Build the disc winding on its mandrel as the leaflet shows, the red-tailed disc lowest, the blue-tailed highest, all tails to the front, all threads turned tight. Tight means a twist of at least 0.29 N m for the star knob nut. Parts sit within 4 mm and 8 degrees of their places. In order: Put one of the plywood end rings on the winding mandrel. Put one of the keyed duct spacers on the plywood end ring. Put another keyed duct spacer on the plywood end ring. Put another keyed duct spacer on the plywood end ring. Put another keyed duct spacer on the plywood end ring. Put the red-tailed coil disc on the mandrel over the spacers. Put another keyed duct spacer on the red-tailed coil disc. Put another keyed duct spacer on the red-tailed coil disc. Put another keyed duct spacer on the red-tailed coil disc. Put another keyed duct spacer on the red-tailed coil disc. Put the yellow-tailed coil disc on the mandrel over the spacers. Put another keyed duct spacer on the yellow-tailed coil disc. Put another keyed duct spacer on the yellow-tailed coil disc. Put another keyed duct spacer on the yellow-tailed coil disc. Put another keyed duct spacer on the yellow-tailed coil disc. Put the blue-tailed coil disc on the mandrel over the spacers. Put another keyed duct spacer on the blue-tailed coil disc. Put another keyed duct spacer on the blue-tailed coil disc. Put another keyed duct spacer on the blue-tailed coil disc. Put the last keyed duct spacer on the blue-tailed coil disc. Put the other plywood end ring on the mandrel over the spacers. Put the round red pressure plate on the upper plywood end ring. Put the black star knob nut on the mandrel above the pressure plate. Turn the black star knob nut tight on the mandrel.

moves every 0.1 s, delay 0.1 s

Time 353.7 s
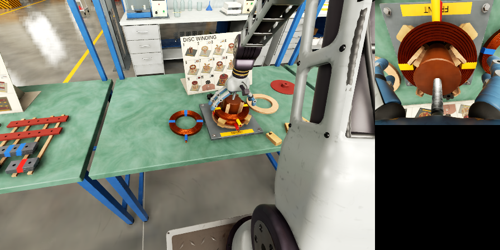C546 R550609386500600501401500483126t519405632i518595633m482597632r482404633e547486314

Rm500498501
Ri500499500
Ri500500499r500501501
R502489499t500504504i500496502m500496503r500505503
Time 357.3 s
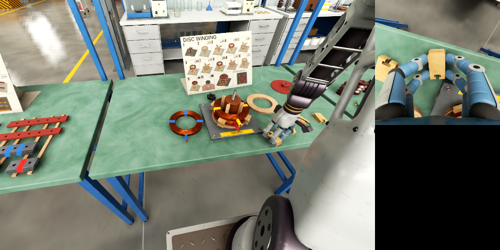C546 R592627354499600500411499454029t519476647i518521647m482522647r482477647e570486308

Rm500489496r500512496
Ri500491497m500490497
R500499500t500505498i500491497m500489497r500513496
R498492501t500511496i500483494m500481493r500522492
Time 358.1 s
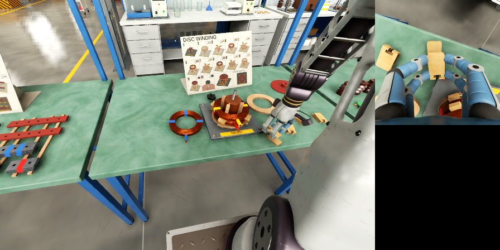C546 R587617358499600500415500448026t519476646i518519646m482520646r482478647e564482303

R466462527500483500500
R465462528500481500500
R467464527500482500500
R470469524500485500500
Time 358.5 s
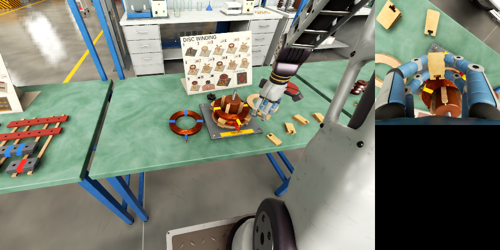C546 R573601369500600500430500428026t519476646i518519646m482520646r482478647e555478299

R473476521500487501500
R479491516500490501500
R486505512500493500500
R493509506
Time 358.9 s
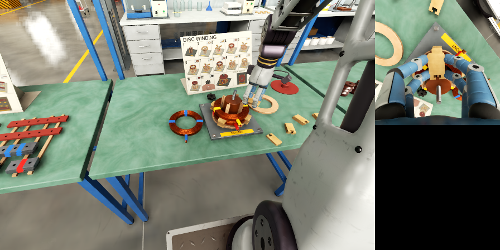C546 R564597376500600500442500419026t519476646i518519646m482520646r482478647e552479301

R497504502
R500500500501500501500
hold
hold
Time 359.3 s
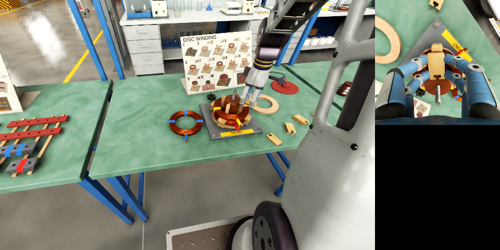C546 R563598377500600500443500418026t519476646i518519646m482520646r482478647e552479302

R499502500500502500500
R498503500500504500500
R498504500
R500504500
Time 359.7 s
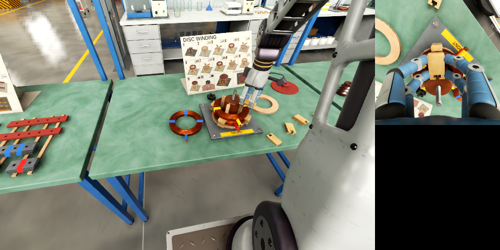C546 R563599377500600500440500420026t519476646i518519646m482520646r482478647e552479302

R500505500
R500507500
R500513499
R500519500
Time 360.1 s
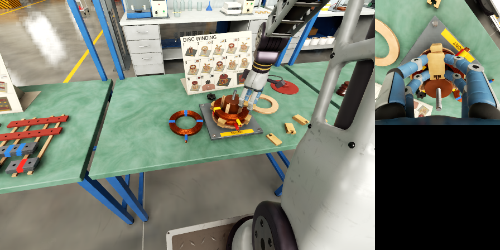C546 R563602377500600500440500420026t519476646i518519646m482520646r482478647e552480304

R500520500
R500517500
R500510499
R500504500
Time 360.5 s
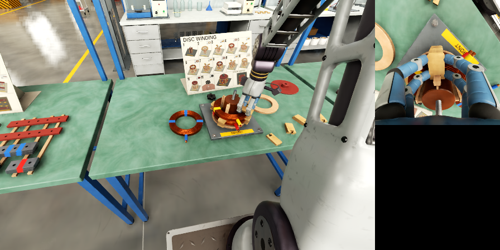C546 R563609376500600500440500420026t519476646i518519646m482520646r482478647e553483308

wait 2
R500500500t500512496i500481492m500480492r500523491
R500501500t500504499i500493498m500493498r500508498
R500500500t500499500i500501500m500501500r500500501
Rr500499500
R500499500t500499500
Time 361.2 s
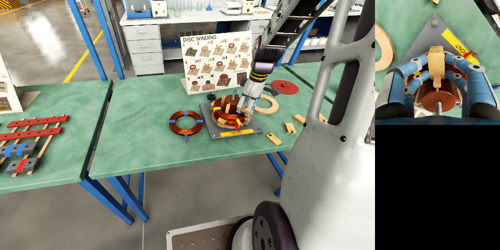C546 R563609377500600500440500420030t519475646i518521647m482522647r482477648e553483308

R500499500t500499500i500500499m500500499r500499500
Rt500497500i500502500m500502500r500498500
Rt500493500i500509500m500509500r500492499
Rt500490500i500514500m500513500r500489499
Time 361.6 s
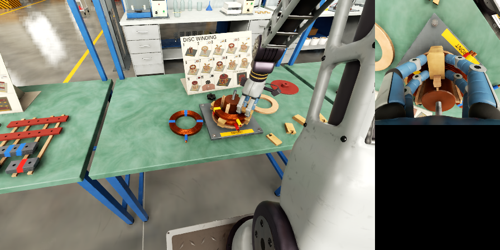C546 R563608377500600500440500420036t519471646i518523646m482524647r482474647e553482308

Rt500488500i500515500m500514500r500488499
Rt500488500i500514500m500513500r500489500
Rt500491500i500510500m500510500r500491500
R500498500t500504500i500496500m500496500r500504500
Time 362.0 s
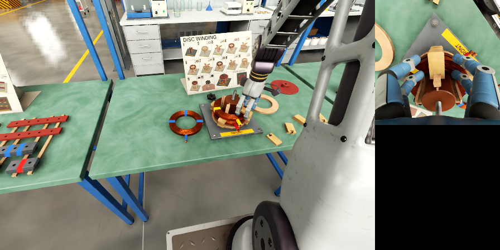C546 R563608377500600500440500420066t519457646i518540646m482540647r482460647e553482308

R500493500t500511500i500489500m500489500r500510500
R501488500t500512500i500488500m500488500r500512500
R505490498t500511500i500489500m500489500r500511500
R507495496t500510500i500490500m500490500r500511500
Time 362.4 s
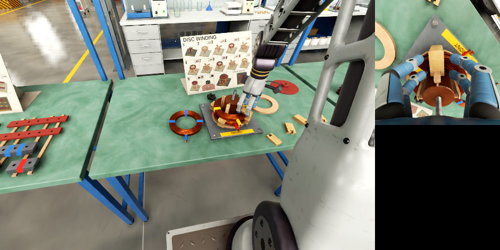C546 R564605376500600500440500420043t519469646i518529647m482529647r482471647e553481306

R505498497t500511500i500489500m500489500r500512500
Rt500511500i500494500m500493500r500506500
Rt500504500i500495500m500494500r500506500
R500502500t500504500i500496500m500496500r500504500
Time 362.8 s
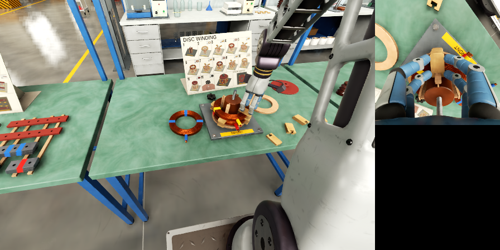C546 R565604376499600500440500420022t519482646i518519647m482519647r482481647e553481305

R500505500t500502499i500494498m500494498r500507498
R500507500t500499500i500499500m500499500r500501500
R500507500t500499500i500499500m500499500r500501500
R500505500t500506498i500492497m500491497r500509497
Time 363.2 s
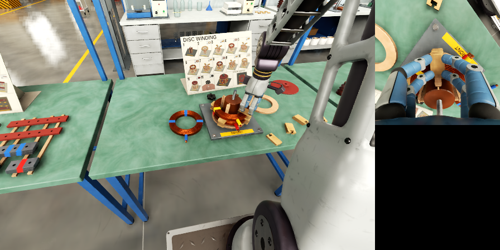C546 R565607376500600500440500420018t519482646i518516646m482516646r482485646e553482306

R500503500t500513495i500482493m500482492r500518492
Rt500498501i500502501m500501501r500498501
Rt500496502i500507503m500508503r500492503
Rt500494503
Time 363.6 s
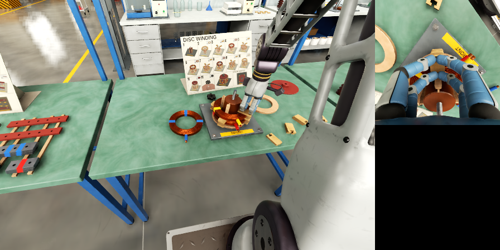C546 R565607376500600500440500420010t519486645i518511645m482511645r482489645e553482307

R500496500t500496502i500507502m500508502r500492502
R501482500t500494501i500509501m500511501r500489501
R507470501500506500500t500491500i500511500m500511500r500488500
R522468502500523500500t500490500i500511500m500511500r500489500
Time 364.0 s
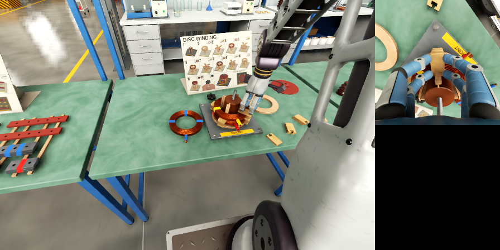C546 R566601376500600501438500422026t519479647i518521647m482522647r482478647e553480303

R536479504499539500500t500489500i500511500m500510500r500490500
R543492504499547500500t500489500i500511500m500510500r500490500
R544504504500549500500t500489500i500512500m500511500r500489500
R543509504500550499500t500489500i500512500m500512500r500488500
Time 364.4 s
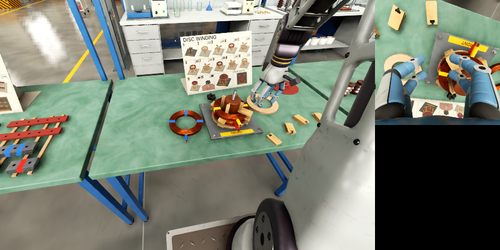C546 R582596377499600500404499472052t519465647i518534647m482534647r482466647e559481303

R541510503500550499500t500489500i500512500m500512500r500488500
R539510503500550499500t500489500i500511500m500512500r500488500
R539510503500551499500i500508500
R538511504500551500500
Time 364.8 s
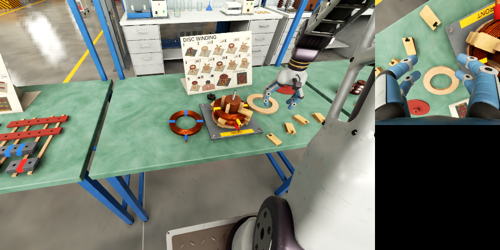C546 R598600379500600500409500542078t519452647i518547647m482547647r482453647e567485307

R538510504500550500500
R537510503500550499500
R536510503500550499500
R537510503500550499500
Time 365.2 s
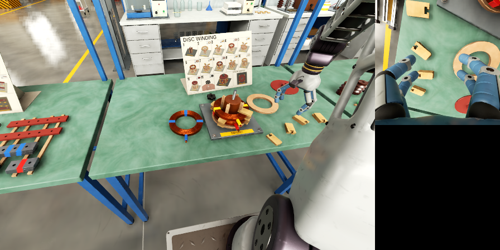C546 R614604380500600500459500591081t519451647i518549647m482549647r482451647e576490312

R537510503500550500500
R537510503500550500500
R538510503500550499500
R539511503500550499500
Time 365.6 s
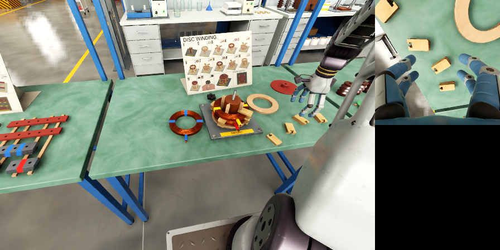C546 R629608381499600499528501596081t519451647i518549647m482549647r482451647e585497315

R539511503501550499500
R540511503500551499500
R541511504500550499500
R543512504500548499500
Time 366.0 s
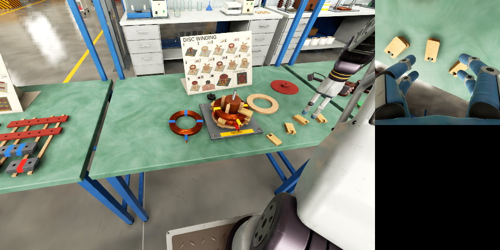C546 R646613383499600499584501554081t519451647i518549647m482549647r482451647e595506318

R541513503500545499500
R533514503500537499500
R522513502501526499500
R511507501501513500500
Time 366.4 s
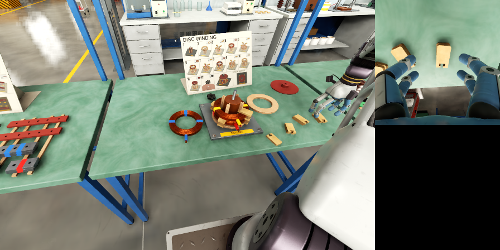C546 R659618384500600499600500504081t519451647i518549647m482549647r482451647e603515321

hold
R500500500
hold
R500503501t500503500i500498500m500498500r500502500
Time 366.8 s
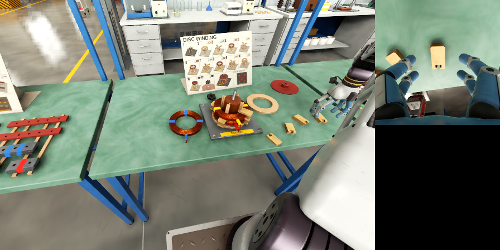C546 R660619384499600500600501500081t519451647i518549647m482549647r482451647e604516321

R500511503500499499500t500507500i500494500m500494500r500505500
R501519505500498499500t500510500i500491500m500491500r500509500
R500519504t500510500i500489500m500489500r500511500
R500514501t500509500i500489500m500489500r500512500
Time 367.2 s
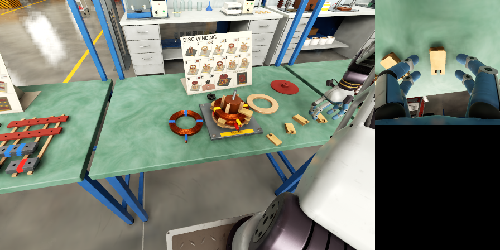C546 R660625386500600500600500502064t519461647i518541647m482541647r482459647e605520323

R500508500t500509500i500488500m500488500r500512500
Rt500510500i500488500m500488500r500512500
Rt500511500i500488500m500488500r500512500
R500499500t500511500i500488500m500488500r500512500
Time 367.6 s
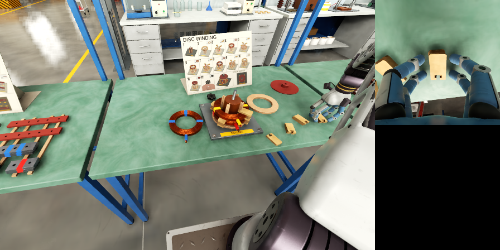C546 R660627386500600500600500502039t519473647i518527647m482528647r482472647e605520323

Rt500502499i500497499m500497499r500503499
Rt500506499i500492498m500492498r500508498
Rt500506498i500491497m500491497r500509497
hold
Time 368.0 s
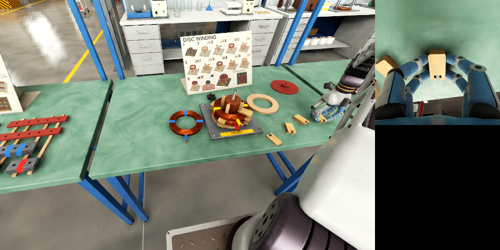C546 R660626386500600500600500502028t519478647i518522646m482522646r482478646e605520323

R499497500t500508497i500488496m500488496r500512496
R494490501500501500500t500514495i500480493m500480493r500520493
R484482503500502500500t500518493i500474489m500474489r500526489
R468479505500504500500
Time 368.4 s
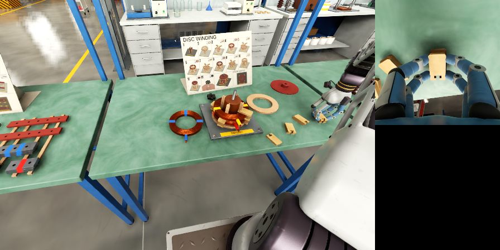C546 R658623386500600500600500500026t519479646i518521646m482521646r482479646e603517323

R454480507500507500500m500475490
R444481508500509500500
R440481509500510500500
R439481509500511500500
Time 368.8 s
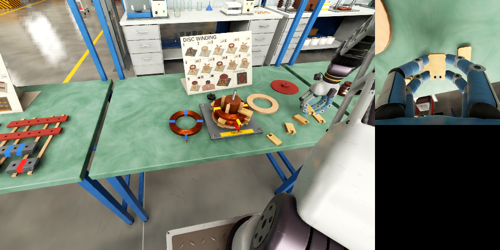C546 R636615389501600500599499489026t519479646i518521646m482521646r482479646e590505322

R439481509500512501500
R439481509500512501500
R439481509500512501500
R440482509500512501500
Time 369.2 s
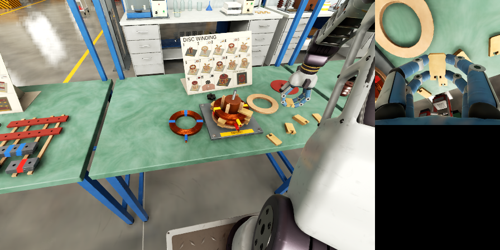C546 R611607393500600500596500472026t519479646i518521646m482521646r482479646e576496320

R440482509500512501500
R439482509500512500500
R439481509500512500500
R440482509500511501500
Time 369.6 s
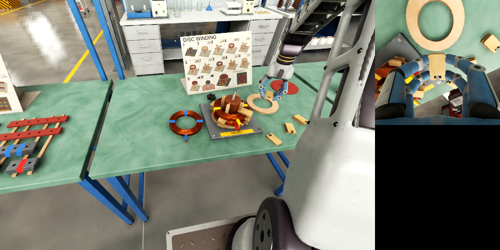C546 R586600396501600501590500456026t519479646i518521646m482521646r482479646e563490318

R443485509500510501500
R448489508500508501500
R456496507500507501500
R468504505500505501500
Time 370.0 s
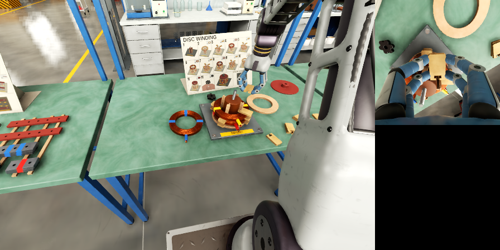C546 R565595399500600500584500445026t519479646i518521646m482521646r482479646e553488317

R480510503500504500500
R491508501
hold
R500500500
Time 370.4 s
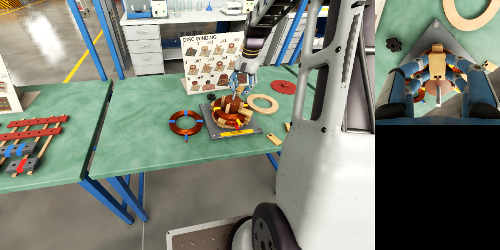C546 R559598400500600500582500442026t519479646i518521646m482521646r482479646e551489318

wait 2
R500502499
R500504499
R500504499
R500504500
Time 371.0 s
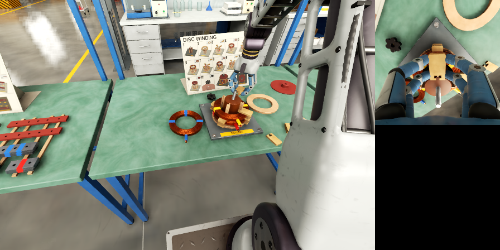C546 R559599400500600500582500442026t519479646i518521646m482521646r482479646e551489319

R500505500
R500509500
R500514500
R499518500
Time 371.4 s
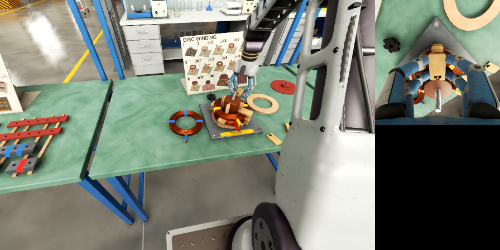C546 R559602400500600500582500442026t519479646i518521646m482521646r482479646e551491320

R499518500
R500515500
R500509500
hold
